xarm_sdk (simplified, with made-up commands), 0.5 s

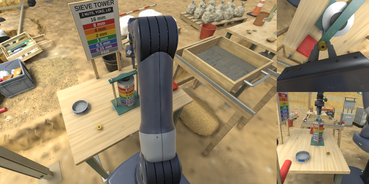R 532 -216 288, -1 0 -100, 61 80 -1, 27. Base. Camera 7 111 779, 55 -35 -76, -54 -84 0
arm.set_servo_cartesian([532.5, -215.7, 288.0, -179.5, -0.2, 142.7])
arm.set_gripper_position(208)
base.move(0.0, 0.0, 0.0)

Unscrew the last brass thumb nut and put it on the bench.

arm.set_servo_cartesian([477.4, -240.9, 250.9, -179.6, -0.2, 118.4])
arm.set_gripper_position(0)
base.move(-0.1, 0.0, 0.0)
